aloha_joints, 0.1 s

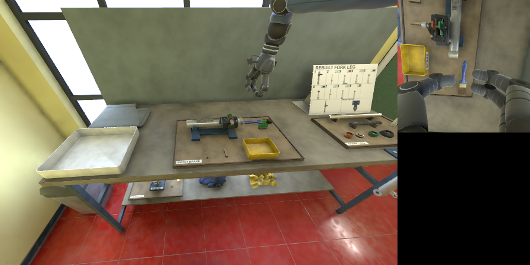R joints 131 36 -122 93 -77 37 136, 805 -249 198, -1 13 -99, 99 12 0, 30, tips 0 -28 159, 15 25 160, -15 25 160. Torso joints 459. Base. Camera 141 -2 485, 77 3 -64, 4 -100 0
[2.294, 0.622, -2.129, 1.615, -1.351, 0.646, 2.367, 0.20, 0.000, -0.028, 0.159, 0.015, 0.025, 0.160, -0.015, 0.025, 0.160, 0.459, 0.000, 0.000, 0.000]

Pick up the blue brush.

[2.320, 0.574, -2.225, 1.623, -1.325, 0.609, 2.391, 0.20, 0.000, -0.027, 0.159, 0.015, 0.026, 0.160, -0.015, 0.026, 0.160, 0.458, 0.000, 0.000, 0.000]
